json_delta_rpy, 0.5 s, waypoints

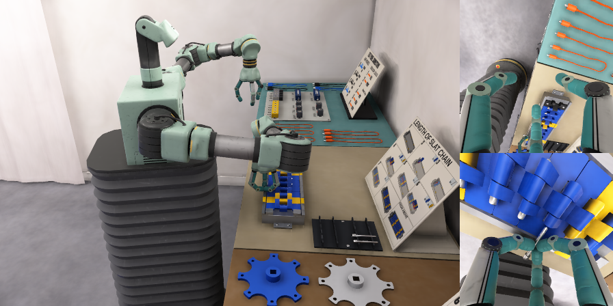R 372 -16 40, 0 0 -100, -22 -98 0, 3, tips 0 -11 133, 7 5 133, -7 5 133. L 388 464 213, 0 0 -100, 83 56 0, 72, tips 0 44 146, 38 -22 147, -38 -22 146. Base. Camera 173 -1205 807, 6 89 -45, 100 -9 -4

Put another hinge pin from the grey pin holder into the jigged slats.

{"right": {"position": {"x": 7.0, "y": -0.9, "z": -0.4}, "grip": 0.00, "thumb": {"thumb_x": 0.0, "thumb_y": 3.5, "thumb_z": -1.5}, "index": {"index_x": -3.0, "index_y": -3.1, "index_z": -2.9}, "middle": {"middle_x": 3.0, "middle_y": -3.2, "middle_z": -2.9}}, "left": {"position": {"x": 0.2, "y": -0.1, "z": 0.0}, "thumb": {"thumb_x": 0.0, "thumb_y": 0.2, "thumb_z": 0.1}, "index": {"index_x": -0.2, "index_y": 0.0, "index_z": 0.0}, "middle": {"middle_x": 0.5, "middle_y": 0.3, "middle_z": 0.0}}, "base": {"forward": 0.1, "left": 0.0, "turn_left": 0.0}}
